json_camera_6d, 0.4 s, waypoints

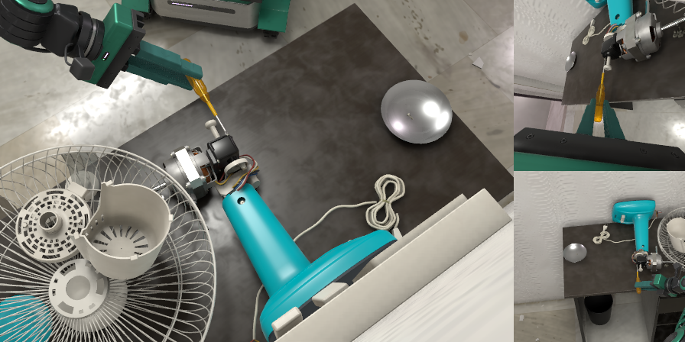R -111 -157 963, 79 22 57, -59 55 59, 17. Camera 901, 0 -35 -94
{"arm": {"position": [-0.111, -0.157, 0.963], "rotation": [0.183, 0.806, -0.563, -0.589, 0.548, 0.594], "gripper": 0.017}}

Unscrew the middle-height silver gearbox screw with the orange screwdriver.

{"arm": {"position": [-0.106, -0.157, 0.960], "rotation": [0.349, 0.678, -0.647, -0.840, 0.533, 0.106], "gripper": 0.000}}
